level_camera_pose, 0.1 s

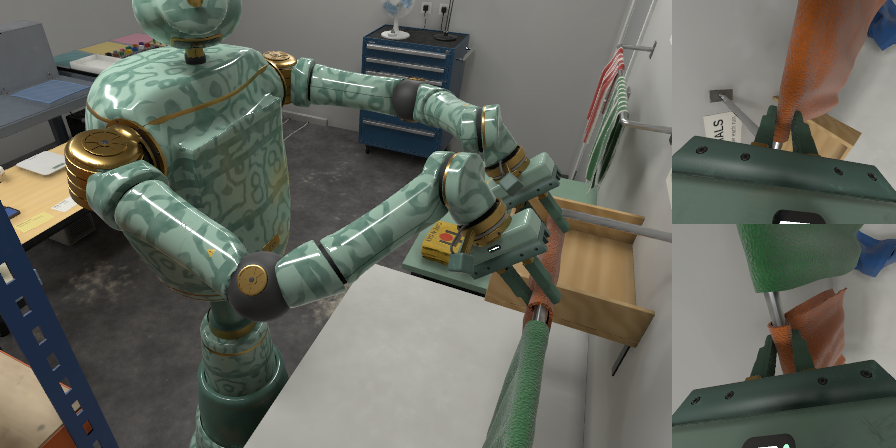R 293 459 474, 64 70 -32, -63 71 30, 22. L 373 459 640, 64 70 -31, -63 71 31, 21. Base. Camera 1831, 1 58 81, 100 -1 0
R573615369564570468437571530022 L593615410564570469437571531021 B500500500

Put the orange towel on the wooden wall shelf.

R573614369564570468437571530019 L593614410564570469437571531019
